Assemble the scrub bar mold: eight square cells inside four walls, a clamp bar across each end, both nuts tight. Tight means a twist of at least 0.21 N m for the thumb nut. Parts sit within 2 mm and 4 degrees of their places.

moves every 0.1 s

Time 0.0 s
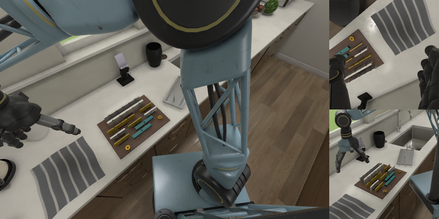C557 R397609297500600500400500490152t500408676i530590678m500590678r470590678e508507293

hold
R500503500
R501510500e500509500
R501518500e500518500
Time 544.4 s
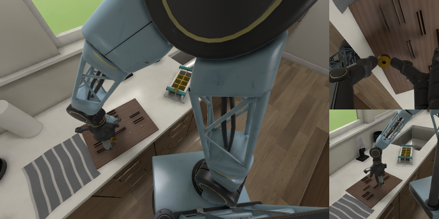C557 R439655312499600500480500598025t500475675i530606672m500523677r470607671e513503285

R534488545500471499500
R534497545500471499500
R534499546501470500500
R534499546501470500500
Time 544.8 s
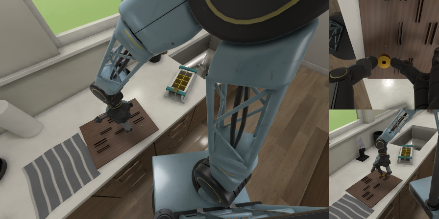C557 R453654330499600500442500582024t500475675i530606672m500523677r470607671e522502288

R534499546501471499500
R534500546501471499500
R534500545501470499500
R535500546501470500500
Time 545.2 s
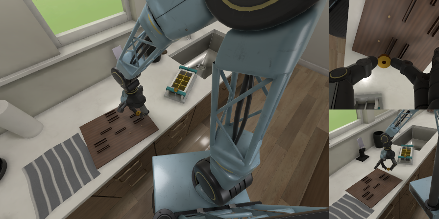C557 R467654348500600500414500551024t500475675i530606672m500523677r470607671e527502294

R535500547500470500500
R536500548500469499500
R537500549501468499500
R537500550501468500500
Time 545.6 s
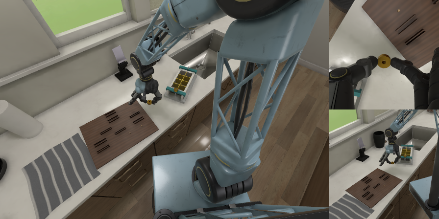C557 R482654368500600500400500509024t500475675i530606672m500523677r470607671e533503302

R538499550501468500500
R539499551501467500500
R540499552501466500500
R540500553501466499500
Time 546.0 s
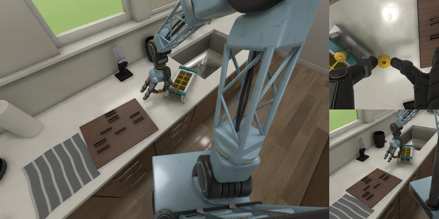C557 R498654388499600499407499463024t500475675i530606672m500523677r470607671e541507312

R541500554501465499500
R542500556501464500500
R543500557501463500500
R544500558501463500500
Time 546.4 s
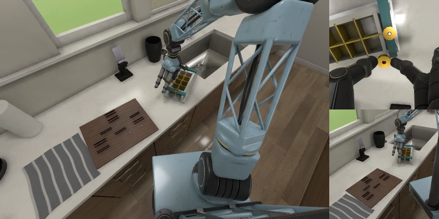C557 R515654411500600499437499422024t500475675i530606672m500523677r470607671e551513325

R544500558501462500500
R544499559501462500500
R545500559502462500500
R544500558502462500500
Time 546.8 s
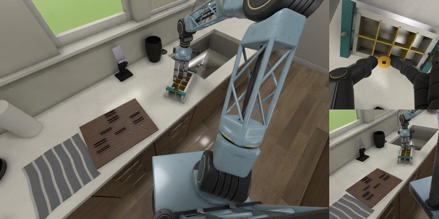C557 R534654434500600499486499401024t500475675i530606672m500523677r470607671e566524339

R541500554501465500500
R536501548501469500500e533535527
R526505534501478500500e533532521
R515509519502487500500e530526514
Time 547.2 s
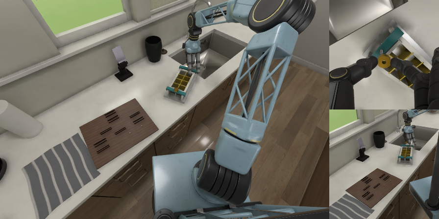C557 R547655451499600499525499403024t500475675i530605672m500523677r470607671e580539350

R505508508e518515507
R500504502501499499500e507506502
hold
hold
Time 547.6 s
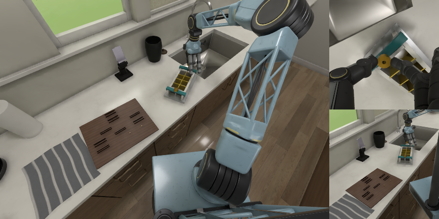C557 R548657453500600500527500404024t500475675i530605672m500523677r470607671e585543353

hold
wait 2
R499500500
hold
hold
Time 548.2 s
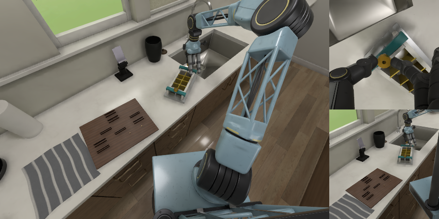C557 R548657453500600500527500404024t500475675i530605672m500523677r470607671e584543353

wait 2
R499501499
R499503499e507504501
R500505499e510507502
R501506500e509507503
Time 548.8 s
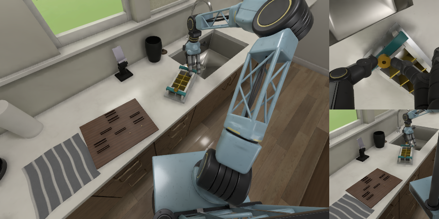C557 R547658452500600500527500404024t500475675i530605672m500523677r470607671e586544353

R500506500e505506503
R500505500
R500506500i500502498m500484495
R500506500
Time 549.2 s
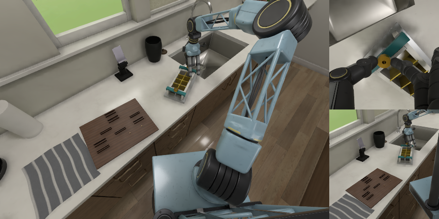C557 R547661453500600500527500404025t500475675i530605672m500523677r470607671e588546354

R500506500
R500506500
R500504500
hold
R500500500
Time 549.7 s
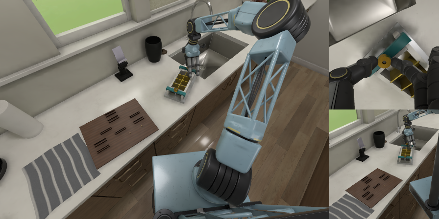C557 R547662453500600500527500404024t500475675i530602674m500523678r470607671e588547355

hold
hold
hold
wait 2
R500500500500507500500t500510497m500485495
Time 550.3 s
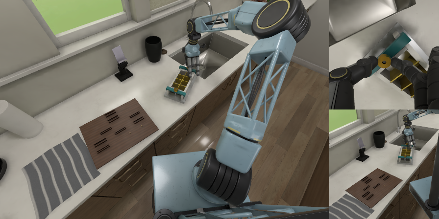C557 R547662453500600500527500404024t500475675i530602674m500523678r470607671e588547355

R500501500500517500500t500508497m500487496
R500501499500531500500t500507498m500489497
R500501499500543500500t500506498m500490497
R499500500500549501500m500491498
